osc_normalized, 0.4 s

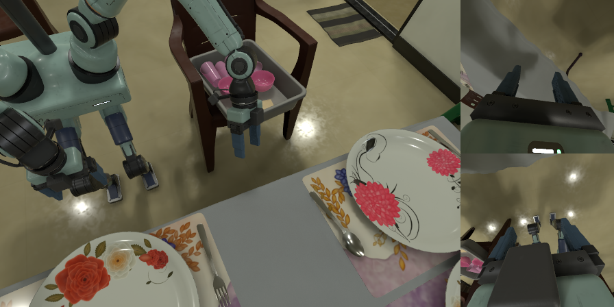R 362 34 754, 0 0 -100, 0 -100 0, 94. L 404 461 738, 49 -8 -87, -44 84 -32, 65. Camera 715 265 1333, -45 21 -87, 38 92 2

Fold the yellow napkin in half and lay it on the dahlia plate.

[0.000, 0.000, 0.000, 0.000, 0.000, 0.000, -1.00, 0.126, 0.214, 0.140, -0.129, -0.288, 0.326, -0.19]
